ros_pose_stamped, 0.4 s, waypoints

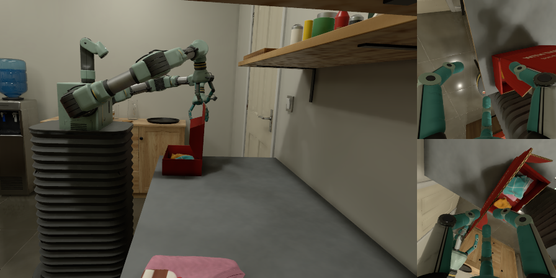R 579 -9 353, 14 17 -98, -99 3 -14, 29, tips 0 -22 147, 19 11 147, -19 11 147. L 589 240 225, 7 -28 -96, 33 -90 28, 92, tips 0 54 147, 47 -27 147, -47 -27 147. Base. Camera 470 -1425 443, 10 98 -20, 99 -9 4
right_pose: {position: {x: 0.5787, y: -0.0086, z: 0.3531}, orientation: {x: -0.697, y: 0.708, z: 0.011, w: 0.109}}
right_gripper: {position: 0.0285}
right_thumb: {thumb_x: 0.0000, thumb_y: -0.0222, thumb_z: 0.1465}
right_index: {index_x: 0.0194, index_y: 0.0109, index_z: 0.1472}
right_middle: {middle_x: -0.0193, middle_y: 0.0113, middle_z: 0.1469}
left_pose: {position: {x: 0.5892, y: 0.2403, z: 0.2253}, orientation: {x: 0.975, y: 0.170, z: 0.009, w: 0.144}}
left_gripper: {position: 0.0922}
left_thumb: {thumb_x: 0.0000, thumb_y: 0.0543, thumb_z: 0.1468}
left_index: {index_x: 0.0470, index_y: -0.0270, index_z: 0.1467}
left_middle: {middle_x: -0.0467, middle_y: -0.0267, middle_z: 0.1469}
base: {forward: 0.0000, left: 0.0000, turn_left: 0.000}

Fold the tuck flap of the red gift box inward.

right_pose: {position: {x: 0.5839, y: -0.0018, z: 0.3260}, orientation: {x: -0.695, y: 0.715, z: 0.029, w: 0.071}}
right_gripper: {position: 0.0166}
right_thumb: {thumb_x: 0.0000, thumb_y: -0.0167, thumb_z: 0.1447}
right_index: {index_x: 0.0120, index_y: 0.0069, index_z: 0.1442}
right_middle: {middle_x: -0.0126, middle_y: 0.0070, middle_z: 0.1442}
left_pose: {position: {x: 0.5893, y: 0.2403, z: 0.2252}, orientation: {x: 0.975, y: 0.170, z: 0.009, w: 0.144}}
left_gripper: {position: 0.0929}
left_thumb: {thumb_x: 0.0000, thumb_y: 0.0549, thumb_z: 0.1467}
left_index: {index_x: 0.0472, index_y: -0.0272, index_z: 0.1467}
left_middle: {middle_x: -0.0471, middle_y: -0.0269, middle_z: 0.1469}
base: {forward: 0.0000, left: 0.0002, turn_left: 0.000}
